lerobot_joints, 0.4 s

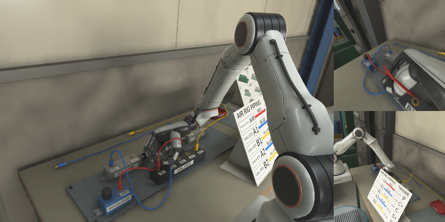R joints 31 44 102 -100 -80 118, 537 -45 74, -36 59 -72, 87 49 -3, 0, tips 26 52 155, 26 80 156, 7 57 91, -14 58 82, -31 59 73. Torso joints 578. Base. Camera 3 441 627, 66 -63 -42, -67 -74 5
{"j1.pos": 31.0, "j2.pos": 44.3, "j3.pos": 101.8, "j4.pos": -99.5, "j5.pos": -79.7, "j6.pos": 117.7, "grip.pos": 0, "thumb_x.pos": 26.0, "thumb_y.pos": 51.7, "thumb_z.pos": 154.6, "index_x.pos": 25.9, "index_y.pos": 80.1, "index_z.pos": 156.0, "middle_x.pos": 7.4, "middle_y.pos": 56.8, "middle_z.pos": 91.1, "ring_x.pos": -13.6, "ring_y.pos": 58.0, "ring_z.pos": 81.8, "little_x.pos": -30.9, "little_y.pos": 58.6, "little_z.pos": 73.3, "t1.pos": 578.4, "forward.pos": 0.0, "left.pos": 0.0, "turn_left.pos": 0.0}

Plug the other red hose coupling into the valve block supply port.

{"j1.pos": 30.9, "j2.pos": 45.5, "j3.pos": 101.5, "j4.pos": -99.4, "j5.pos": -79.2, "j6.pos": 116.7, "grip.pos": 0, "thumb_x.pos": 27.7, "thumb_y.pos": 72.9, "thumb_z.pos": 141.9, "index_x.pos": 30.4, "index_y.pos": 60.0, "index_z.pos": 143.5, "middle_x.pos": 7.4, "middle_y.pos": 56.7, "middle_z.pos": 91.0, "ring_x.pos": -13.8, "ring_y.pos": 58.2, "ring_z.pos": 81.7, "little_x.pos": -30.1, "little_y.pos": 58.7, "little_z.pos": 73.8, "t1.pos": 578.3, "forward.pos": 0.0, "left.pos": 0.0, "turn_left.pos": 0.0}
